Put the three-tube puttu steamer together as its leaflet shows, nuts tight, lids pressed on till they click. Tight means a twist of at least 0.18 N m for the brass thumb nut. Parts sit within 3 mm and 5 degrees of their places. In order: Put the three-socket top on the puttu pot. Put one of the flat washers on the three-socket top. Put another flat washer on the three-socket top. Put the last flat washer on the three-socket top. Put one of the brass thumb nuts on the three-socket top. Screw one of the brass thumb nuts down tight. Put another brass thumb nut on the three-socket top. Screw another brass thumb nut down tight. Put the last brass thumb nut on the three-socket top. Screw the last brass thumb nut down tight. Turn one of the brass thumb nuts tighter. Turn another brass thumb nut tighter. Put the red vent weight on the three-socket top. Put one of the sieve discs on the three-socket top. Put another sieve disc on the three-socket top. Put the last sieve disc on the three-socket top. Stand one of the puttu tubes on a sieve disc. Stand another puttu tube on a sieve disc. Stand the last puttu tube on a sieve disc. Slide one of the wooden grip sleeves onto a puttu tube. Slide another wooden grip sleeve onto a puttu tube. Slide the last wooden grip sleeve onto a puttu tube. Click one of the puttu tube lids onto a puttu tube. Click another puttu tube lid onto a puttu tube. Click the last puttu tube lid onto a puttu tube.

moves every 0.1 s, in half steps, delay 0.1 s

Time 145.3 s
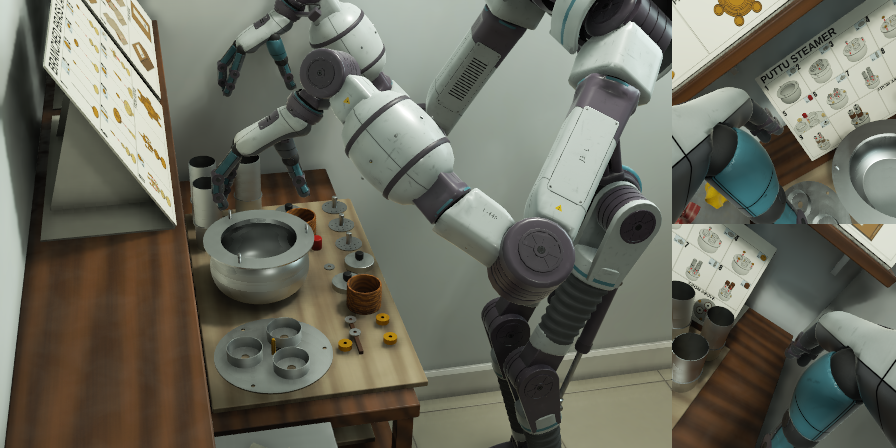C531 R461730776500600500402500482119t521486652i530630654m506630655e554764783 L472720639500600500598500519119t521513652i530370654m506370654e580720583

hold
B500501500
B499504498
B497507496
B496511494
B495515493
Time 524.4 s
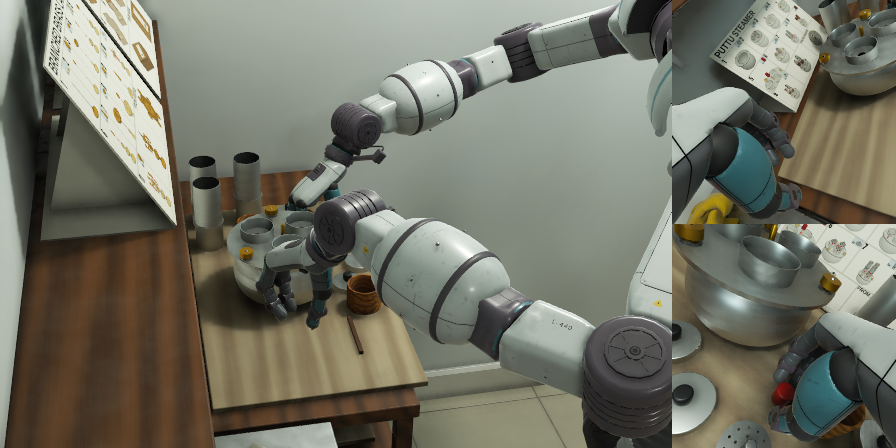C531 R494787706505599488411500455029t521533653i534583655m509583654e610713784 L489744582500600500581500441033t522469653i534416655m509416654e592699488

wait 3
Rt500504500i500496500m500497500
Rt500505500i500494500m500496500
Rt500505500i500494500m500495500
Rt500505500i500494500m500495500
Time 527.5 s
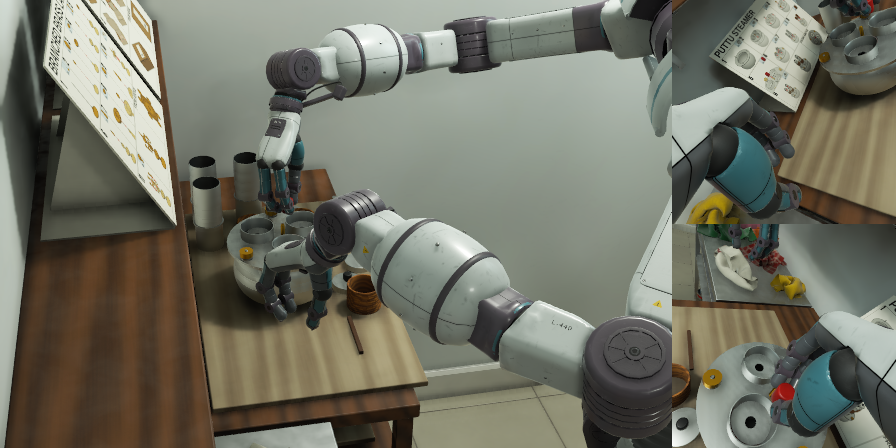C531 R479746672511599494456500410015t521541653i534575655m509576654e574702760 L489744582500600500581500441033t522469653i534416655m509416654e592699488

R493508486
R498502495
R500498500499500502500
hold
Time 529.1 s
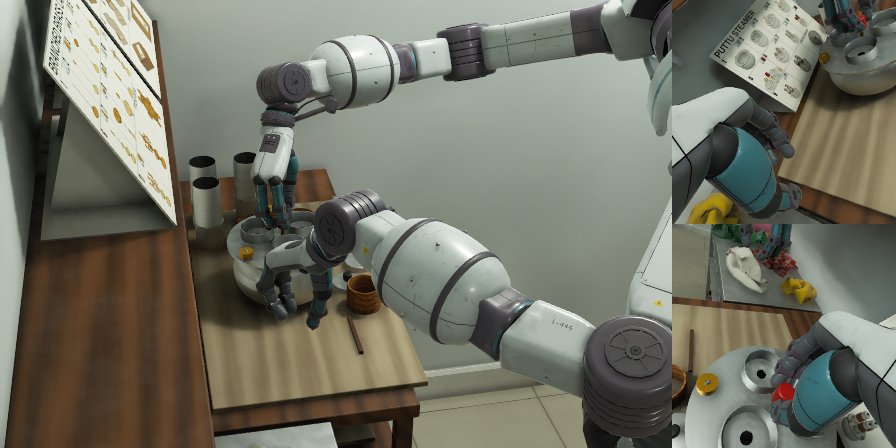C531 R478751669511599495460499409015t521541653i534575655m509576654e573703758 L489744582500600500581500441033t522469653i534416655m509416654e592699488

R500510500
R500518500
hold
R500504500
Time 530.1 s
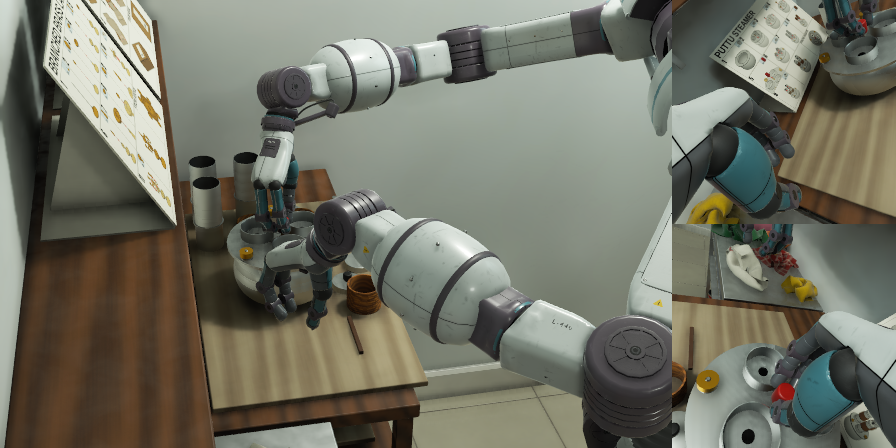C531 R478753669511599495460499409016t521540653i534575655m509577654e574704758 L489744582500600500581500441033t522469653i534416655m509416654e592699488

hold
Rt500499500i500501500m500501500
Rt500499500i500501500m500501500
Rt500495500i500505500m500505500
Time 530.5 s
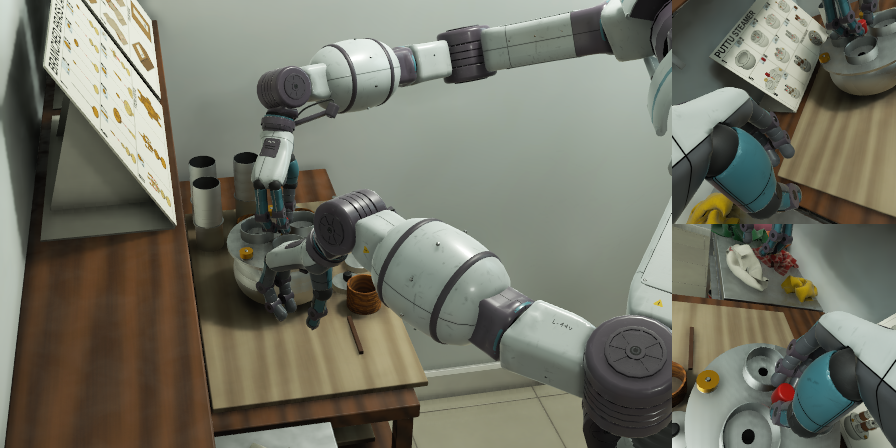C531 R478753669511599495460500409019t521539653i535577655m509579655e574704758 L489744582500600500581500441033t522469653i534416655m509416654e592699488

Rt500493500i499507500m500507500
Rt500492500i499505500m500504500
Rm500501500
R500490500t500499500m500499500
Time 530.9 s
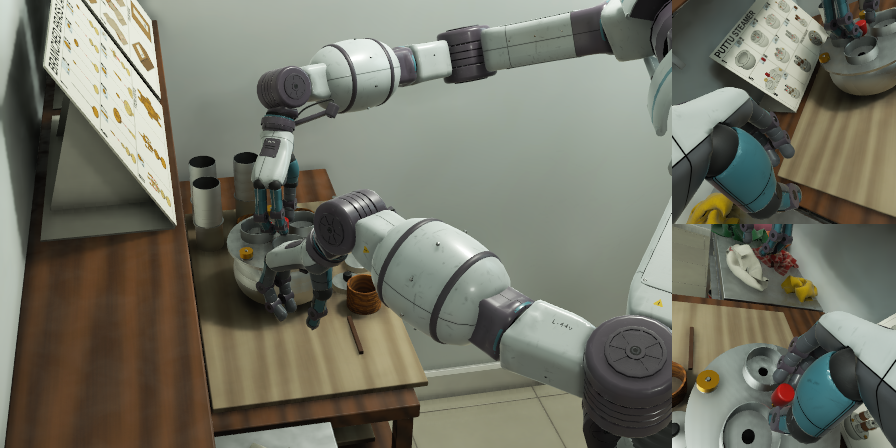C531 R478753669511599495460500409032t521531653i534583655m509584654e574704758 L489744582500600500581500441033t522469653i534416655m509416654e592699488

R500472500t500502500m500499500
R500452500
R500442500
R500452500
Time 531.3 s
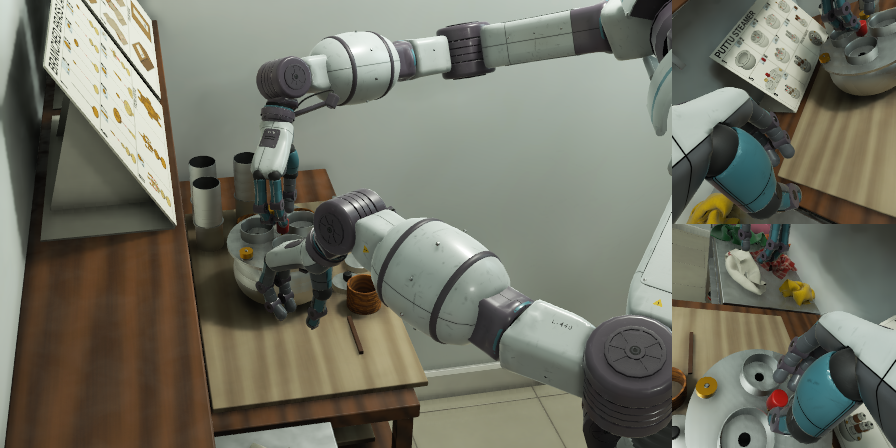C531 R478745669511599495460499409030t521533653i534583655m509583654e573701759 L489743582500600500581500441033t522469653i534416655m509416654e592699488

R500474500
hold
hold
hold
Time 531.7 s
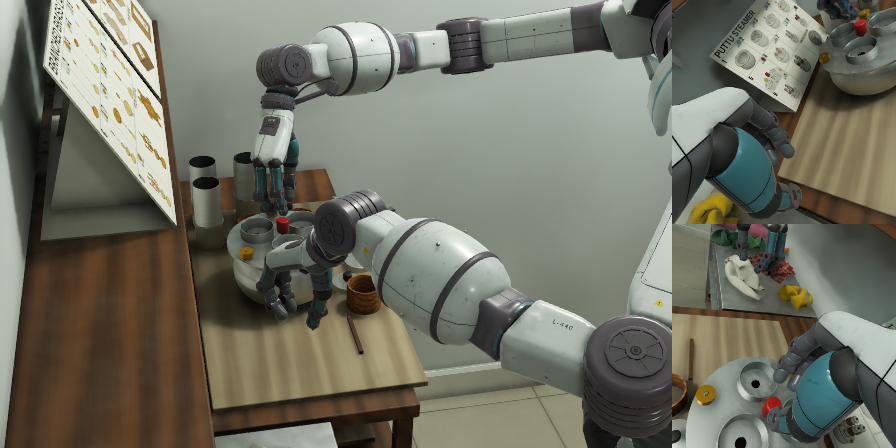C531 R478742669511599495460499409030t521533653i534583655m509583654e572700759 L489744582500600500581500441033t522469653i534416655m509416654e592699488

hold
Rt500496501i499507501m499495497
Rt500482503i497522503m498480483
Rt501468502i495535501m498475463
Rt501464499i492535497m500480451
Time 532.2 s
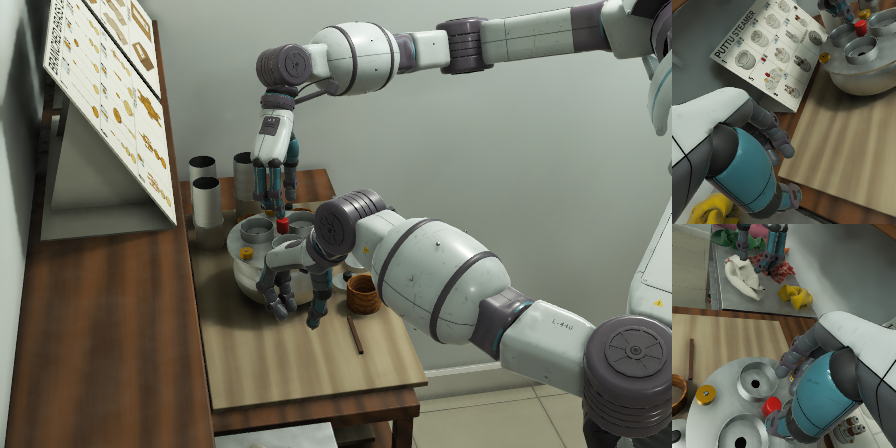C531 R478742669511599495460499409049t521515656i531606658m507562634e572700759 L489744582500600500581500441033t522469653i534416655m509416654e592699488

Rt500471496i491523495m501491464
Rm501499480
Rm501500491
hold
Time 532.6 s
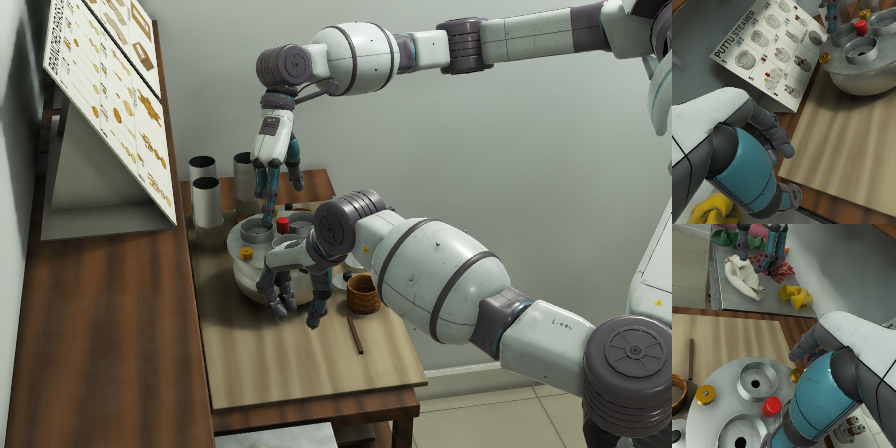C531 R478742669511599495460499409085t521487652i522629653m508555595e572700759 L489744582500600500581500441033t522469653i534416655m509416654e592699488

R500498500t500505501i499498500
R501494503t500509501i499495501
R504488506t500512501i500493501
R510488511t500511500i500491501
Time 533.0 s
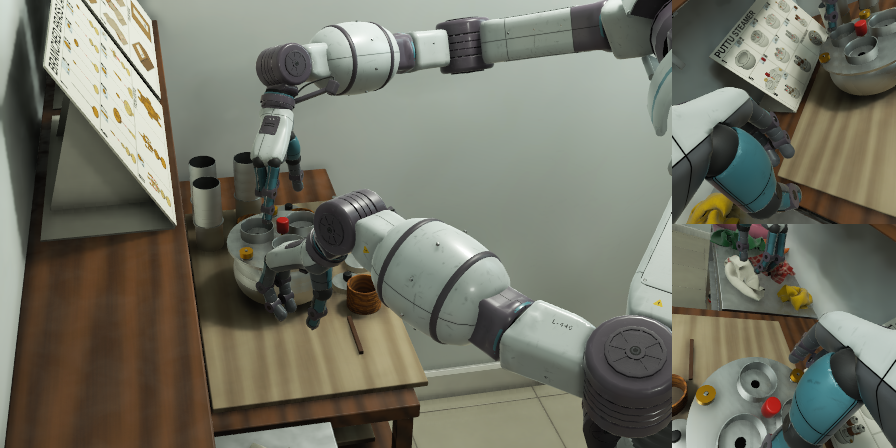C531 R478741670511599495460499409073t521496653i521623654m509554593e573700760 L489744582500600500581500441033t522469653i534416655m509416654e592699488

R516492518500502500500t500511500i500490500
R520500524502504501500t500510500i500490500e520494529
R521504527502506501500t500511500i500490500e524494533
R523504526502506501500t500511500i500490500
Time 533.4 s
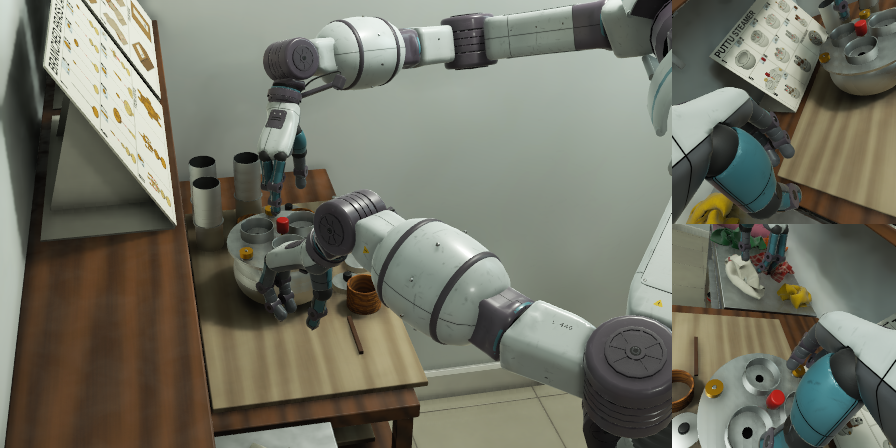C531 R482740674510599495457500410053t521509653i521610654m509554593e576699765 L489744582500600500581500441033t522469653i534416655m509416654e592699488

R525508531499508502500t500511500i500490500
R527510532501508503500t500511500i500490500
R528512535501508503500t500509500i500489500
R530514536502508501500t500508500i501489500
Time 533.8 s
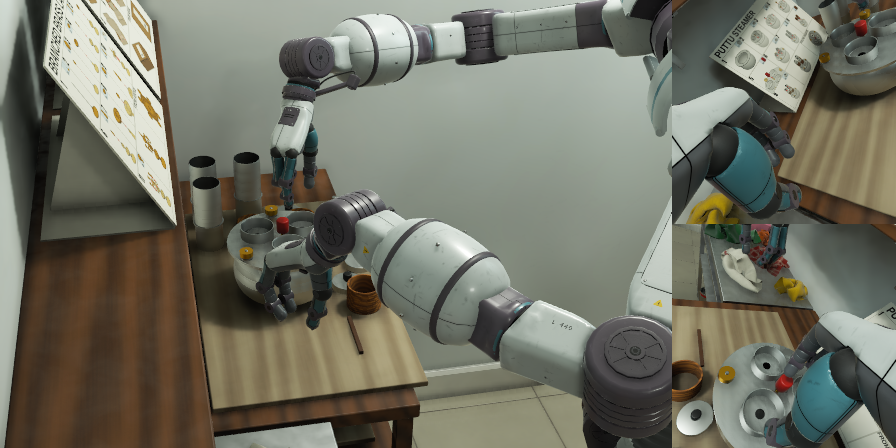C531 R487742680508600495453500412033t521523653i521596654m509554593e583699772 L489744582500600500581500441033t522469653i534416655m509416654e592699488

R531518538502508501500t500508500i501489500
R531516538501510503500t500509500i501489500
R531516538501510503500t500509500i501489500
R533518539501510503500t500499500i500499500
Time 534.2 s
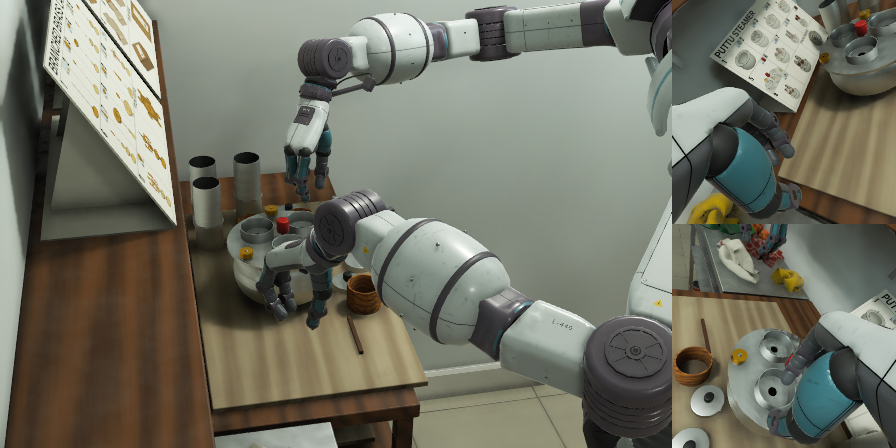C531 R493745688506600496447500415015t521533653i523582655m509554593e592700779 L489744582500600500581500441033t522469653i534416655m509416654e592699488

R532518536501508503500t501503499i501496499m500500498
R532520536502508501500t500501500i500498500m499500500
R530518536504510502500t500503500e542490533
R530522536504510502500t500503501i500499501m500500501
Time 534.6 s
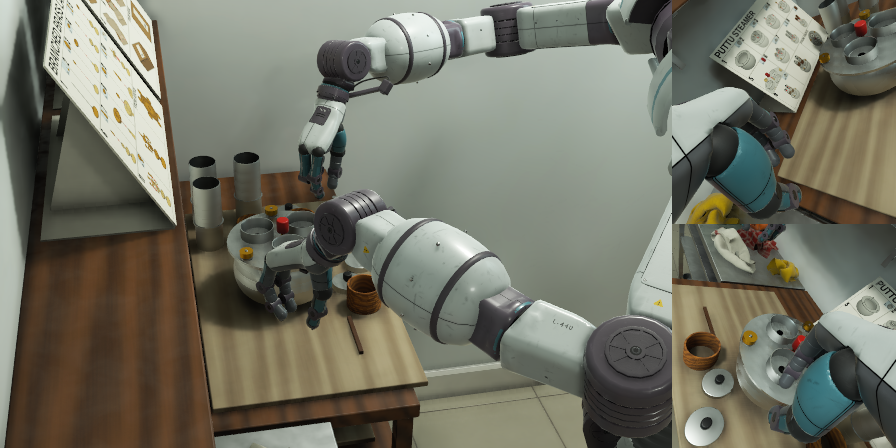C531 R500749695504600497441500419012t522534653i523580655m508554593e601700786 L489744582500600500581500441033t522469653i534416655m509416654e592699488

R528524535501510503500t500501500i500499500
R529530533501508503500t500506499i501494499m500500498
R527532532501508503500t500501500i500499500m500501500
R524536529504508502500t500504499i500497499m500500499
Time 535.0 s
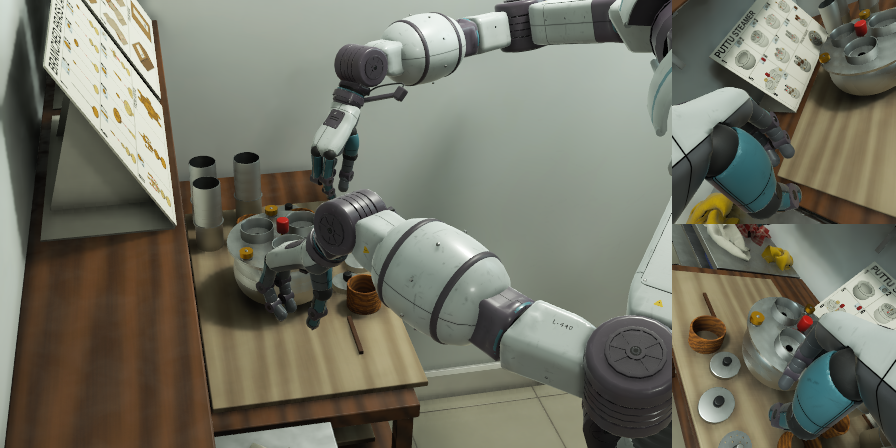C531 R505754702502600498437500423006t522539653i524576654m508554592e610699791 L489744582500600500581500441033t522469653i534416655m509416654e592699488

R521538527504510502500t500499500i500502500m500500501
R517540521502510501500
R516540518501508503500
R513540515
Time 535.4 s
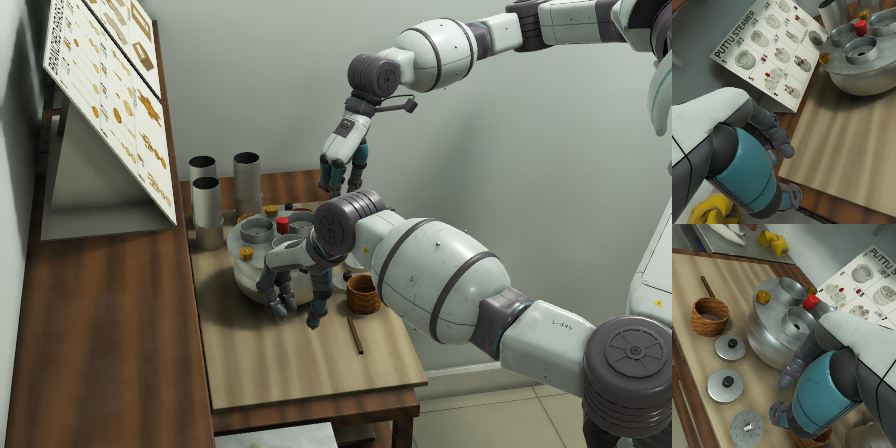C531 R509762707501600500432500427008t522538653i524578654m508554593e616700793 L489744582500600500581500441033t522469653i534416655m509416654e592699488

R508538510502502501500
R506536507
R504534506
R503530503
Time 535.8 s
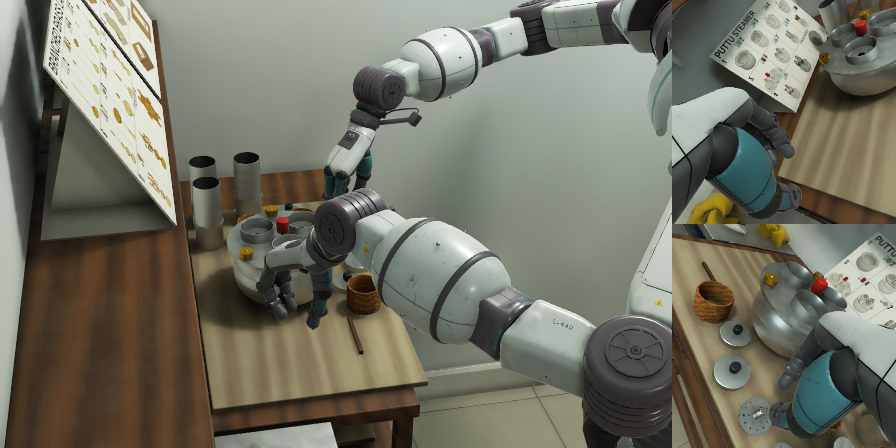C531 R511770709501600500431501428008t522538653i524578654m508554593e618702793 L489744582500600500581500441033t522469653i534416655m509416654e592699488

R502528501
R502522501
R501520503e500500500
R499516502
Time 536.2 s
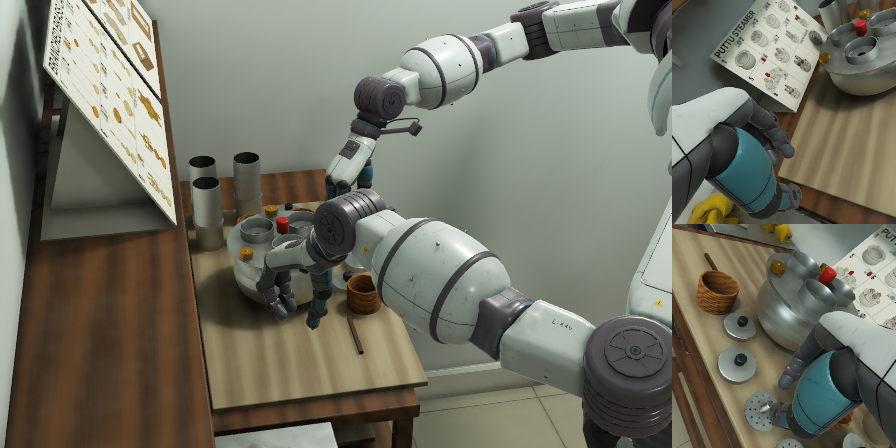C531 R511775709501600500431501428008t522538653i524578654m508554593e619704793 L489744582500600500581500441033t522469653i534416655m509416654e592699488

R500514500
R501512498
R500508500
R500504500
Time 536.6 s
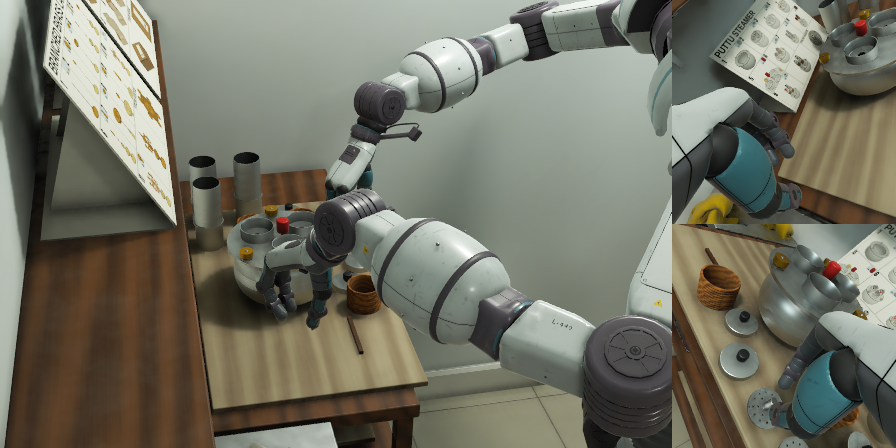C531 R511777709501600500431501428008t522538653i524578654m508554593e619704793 L489744582500600500581500441033t522469653i534416655m509416654e592699488

hold
hold
R500512500499502502500
R500526500
R500532500
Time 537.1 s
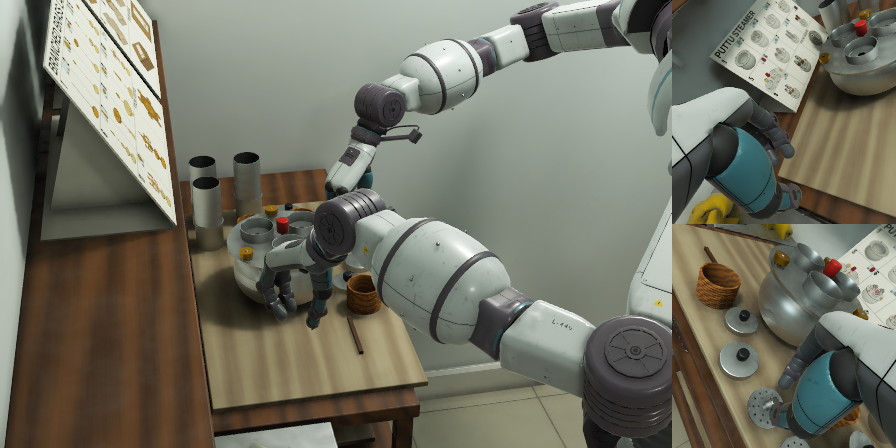C531 R511780709500600500430500428008t522538653i524578654m508554593e619705792 L489744582500600500581500441033t522469653i534416655m509416654e592699488

R500526500 L500500500
R499514502
R500506500
hold
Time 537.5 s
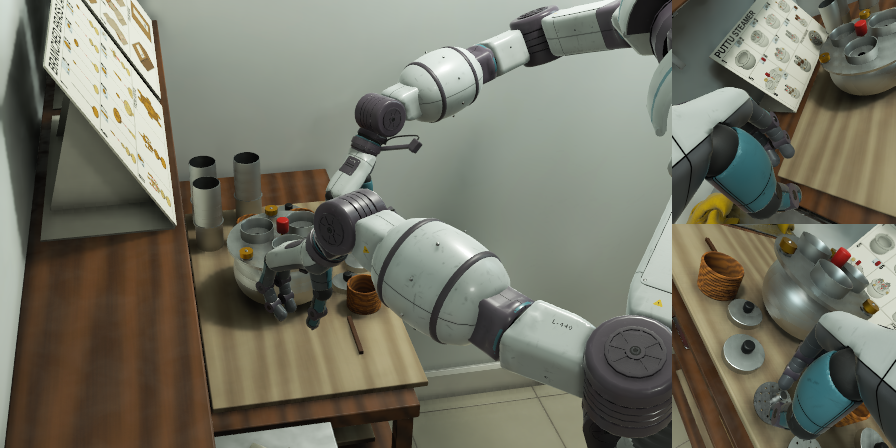C531 R511783709500600500430500428008t522538653i524578654m508554593e619707792 L489744582500600500581500441033t522469653i534416655m509416654e592699488

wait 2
Rt500502501i500499501
Rt500504501i500497501
Rt500504500i500496500
Rt500506500i501494500
Rt500506500i501494500
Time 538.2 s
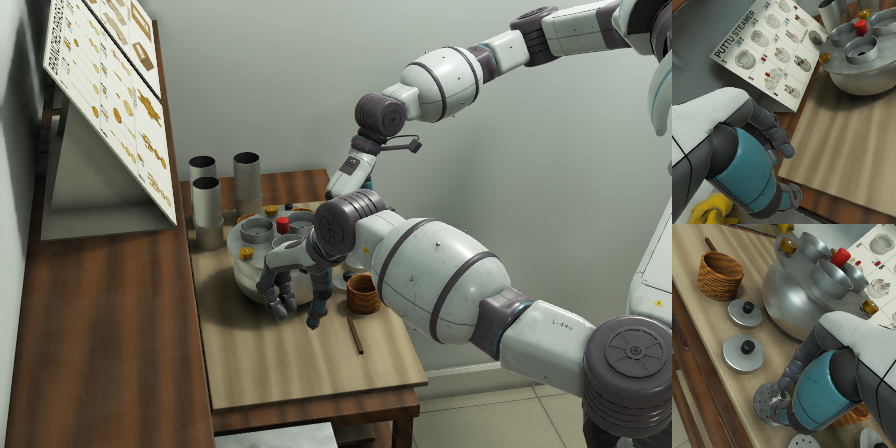C531 R511783709500600500430500428003t522541653i524575655m508554593e619707792 L489744582500600500581500441033t522469653i534416655m509416654e592699488

Ri501495500
Rt500502499i500497499
Rt500506497i500494497m500500496
R500494500
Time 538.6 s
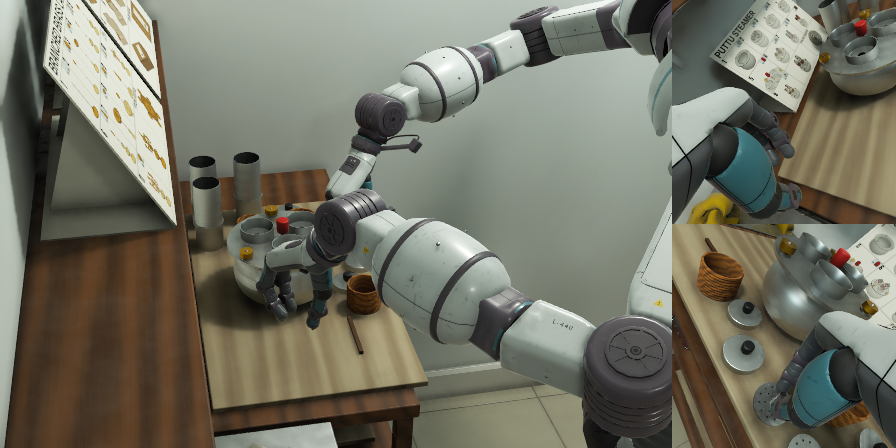C531 R511783709500600500430500428000t522543654i524572656m508554593e619707792 L489744582500600500581500441033t522469653i534416655m509416654e592699488

R500478500t500508498i501492498m500500496
R500458500t501507499m500500496
R500442500
R496428498m500500496
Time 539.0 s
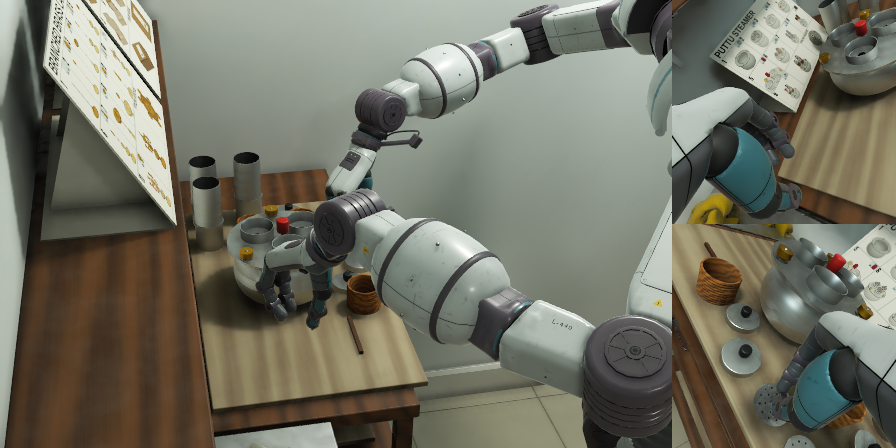C531 R511778709500600500430500428000t521544653i524571655m508555587e619704793 L489744582500600500581500441033t522469653i534416655m509416654e592699488

R494412495
R483404488i501493498m500500496e480466506
R472402479
R457412465
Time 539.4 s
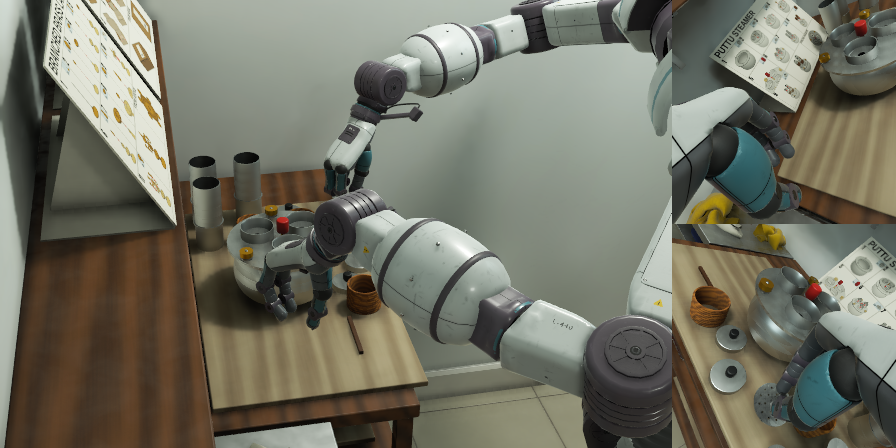C531 R509760708499600500430499428000t521544654i524571655m508555582e616698794 L489744582500600500581500441033t522469653i534416655m509416654e592699488

R443424452
R432440442
R425454437
R421464433
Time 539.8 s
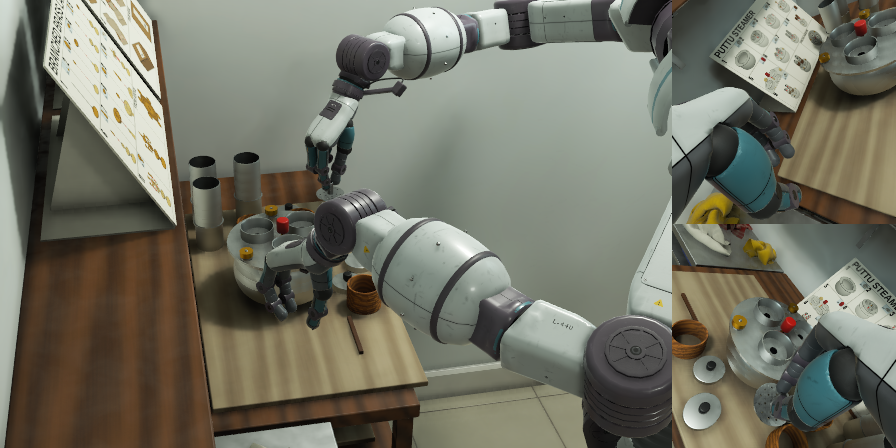C531 R497746698500600500430500428000t521544654i524571655m508555582e601698786 L489744582500600500581500441033t522469653i534416655m509416654e592699488

R419470432e414498439
R419474432
R418478434
R422486436
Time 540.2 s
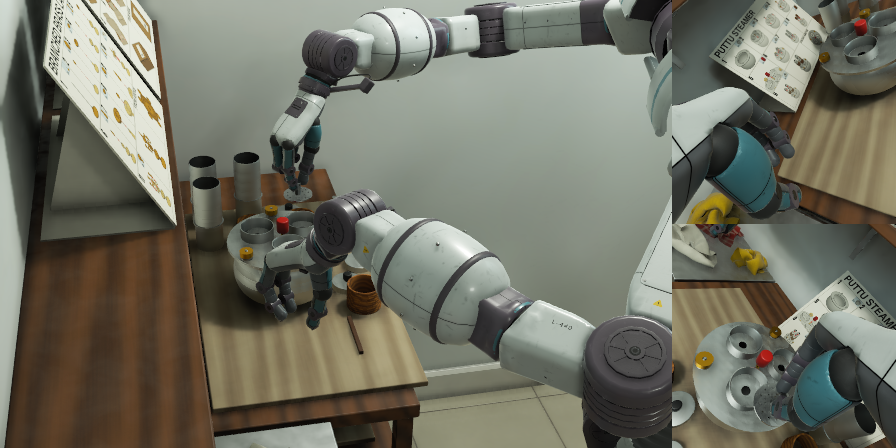C531 R481740685501600500430500428000t521544654i524571655m508555582e583698772 L489744582500600500581500441033t522469653i534416655m509416654e592699488

R426500440
R441516451
R460534466
R479538484
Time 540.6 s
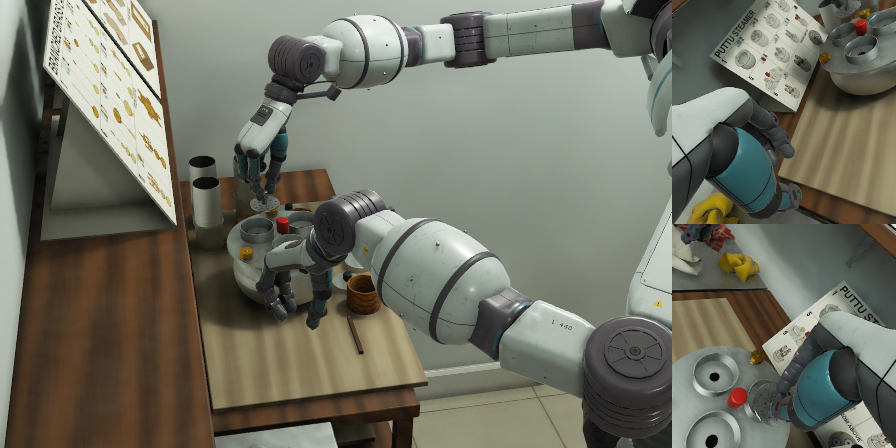C531 R467740673501600500430501428000t521544654i524571655m508555582e572699760 L489744582500600500581500441033t522469653i534416655m509416654e592699488

R494534495
R500522500
hold
hold
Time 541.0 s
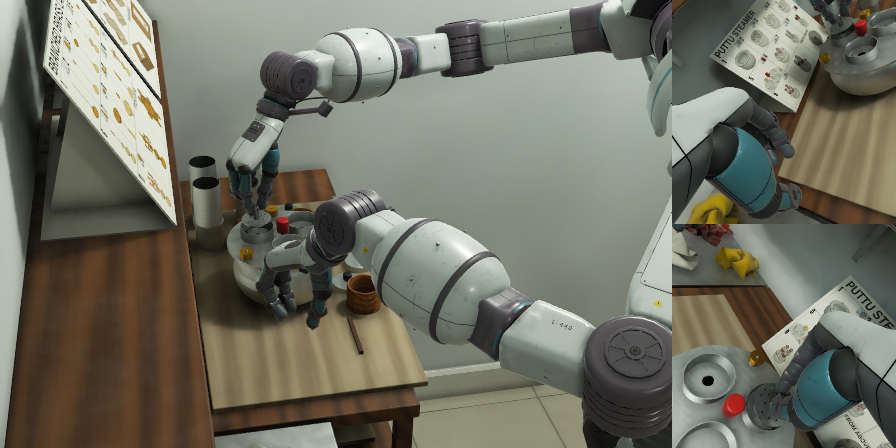C531 R465746672500600500430500428000t521544654i524571655m508555582e573702759 L489744582500600500581500441033t522469653i534416655m509416654e592699488

hold
hold
R496508498497500492500t502507498m500501499
R493514497494500484500
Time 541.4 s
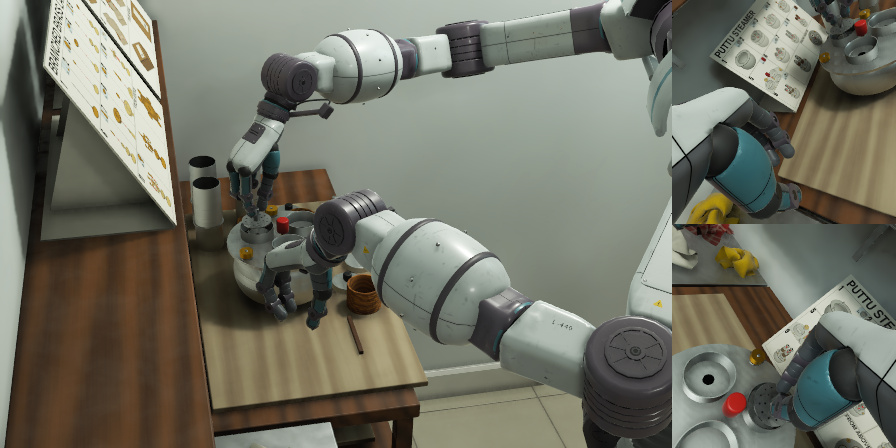C531 R465747672501600499430500428000t521544654i524571655m508555581e572702758 L489744582500600500581500441033t522469653i534416655m509416654e592699488

R492518498495500487500e486498483
R496518500
R500520500501500498500
R503524499
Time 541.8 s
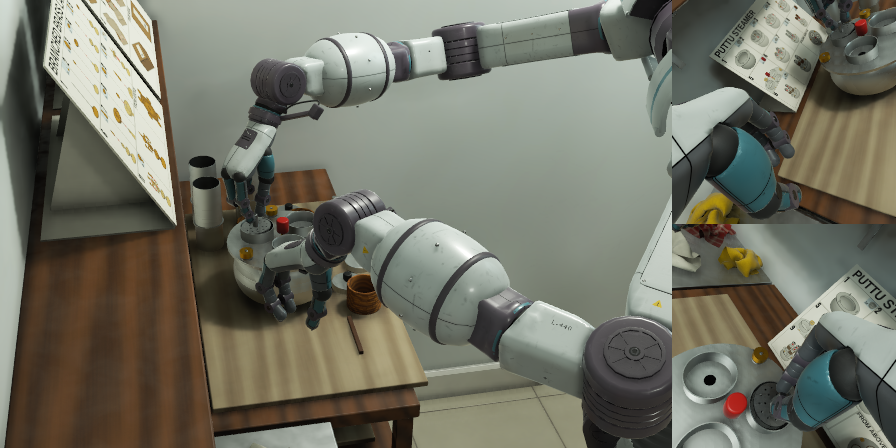C531 R465751672508600497430503428000t521544654i524571655m508556581e571702756 L488744582500600500581500441033t522469653i534416655m509416654e592699488

R500524500
R497522501
hold
R500504500
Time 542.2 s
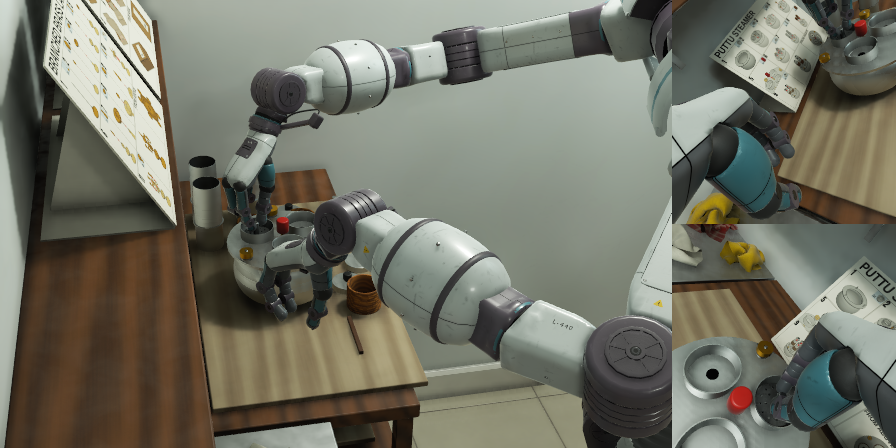C531 R465754671508600497431504428000t522543654i524571655m508556581e571704755 L489744582500600500581500441033t522469653i534416655m509416654e592699488

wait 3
Rt501504499i501497499
Rt499500500i500499500
Rt500499500i500501500
hold
Rt500499500i500501500
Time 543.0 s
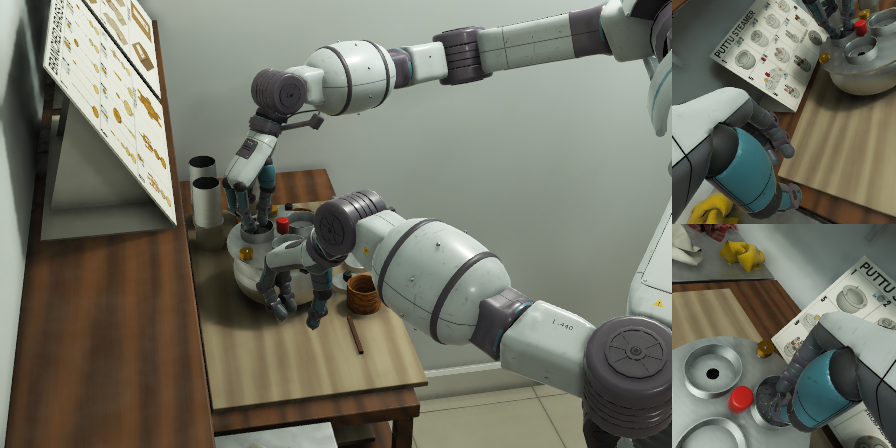C531 R465755672508600497430504428002t522542654i524572655m508556581e571704755 L489744582500600500581500441033t522469653i534416655m509416654e592699488

Rt500499500i499501500
R500500500t500495500i499506500m500500501
Rt500495499i499507499m500499506
Rt500497499i499505499m500500505
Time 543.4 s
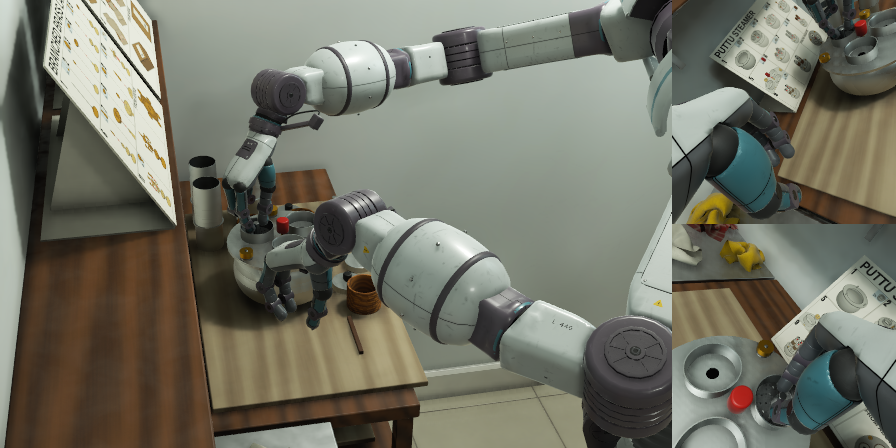C531 R465755672508600497430504428008t521538654i524577655m509555583e571704755 L489744582500600500581500441033t522469653i534416655m509416654e592699488

Ri500502500m500499508
R501490503t500501500m500499506
R504474506
R516464523499498502500m500500503
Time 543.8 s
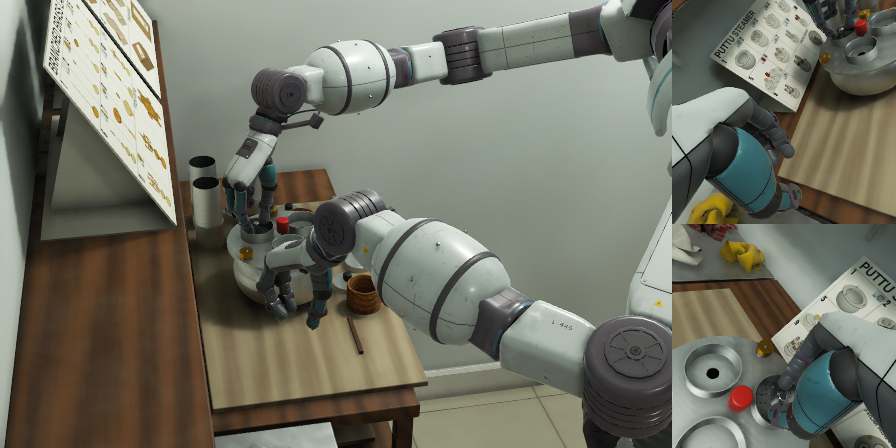C531 R465753672508600497430504428009t521537653i524579655m509554591e571703756 L489744582500600500581500441033t522469653i534416655m509416654e592699488

R535466544499494502500
R553484571499492502500
R566500587501488503500e565494578
R573518599501486503500e577496581
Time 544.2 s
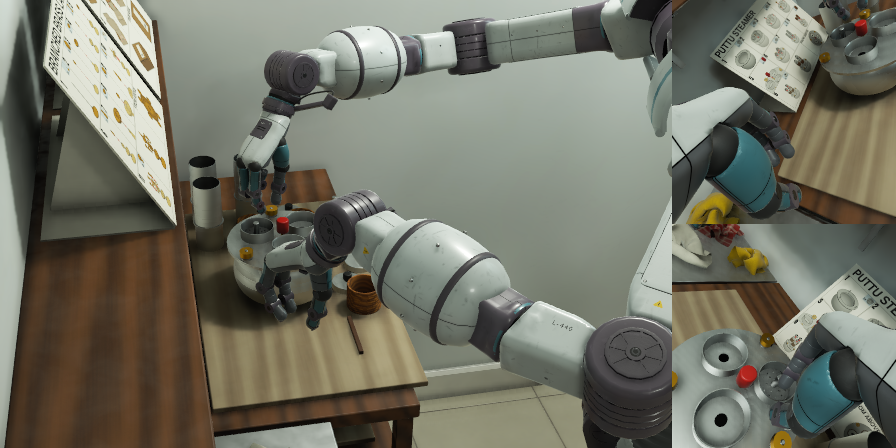C531 R474749684506600498434502425008t521538653i524579655m509554593e580702768 L489744582500600500581500441033t522469653i534416655m509416654e592699488

R576524603501486503500e584498580
R576530603499486502500e589500574
R577532601499486502500e589496569
R575532600499486502500
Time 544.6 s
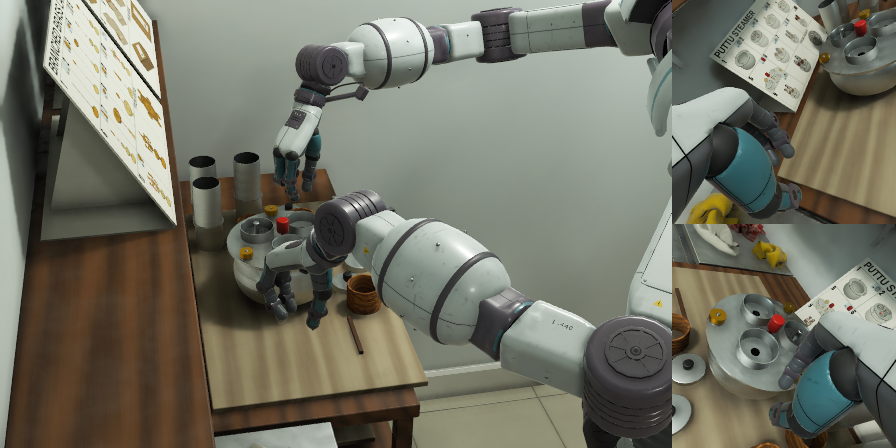C531 R489754704503600499442501419008t521538653i524579655m509554593e598701783 L489744582500600500581500441033t522469653i534416655m509416654e592699488

R575538600501486503500
R569550593501486503500
R559562582501486503500
R546570558499490502500
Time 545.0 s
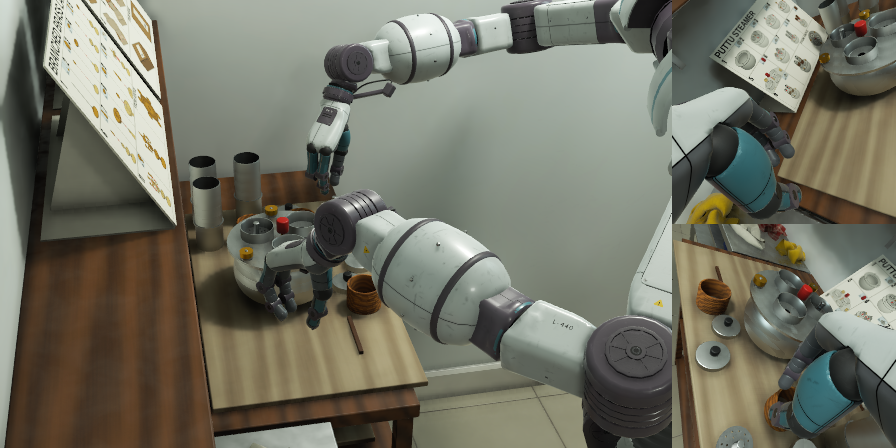C531 R503763723500600500450500413008t521538653i524579655m509554593e615701793 L489743582500600500581500441033t522469653i534416655m509416654e592699488

R527572537
R512560517e511512501
R504544506501500498500
R502526501
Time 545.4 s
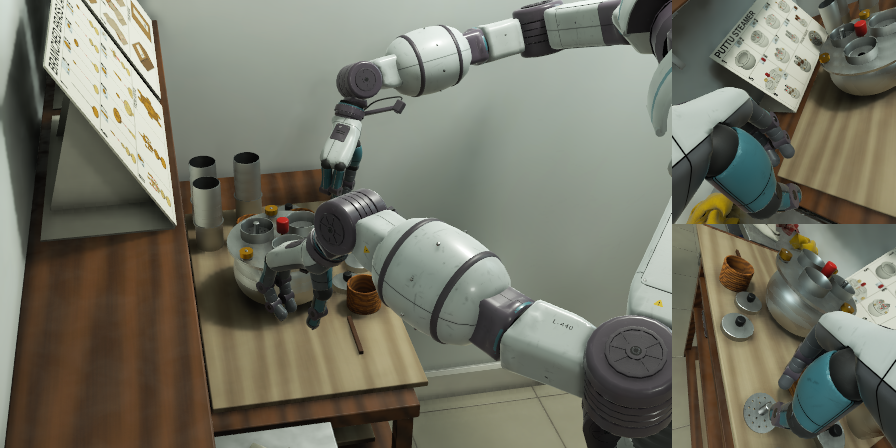C531 R507776728500600499452500412008t521538653i524579655m509554593e619703794 L489744582500600500581500441033t522469653i534416655m509416654e592700488

R500512500
hold
hold
hold
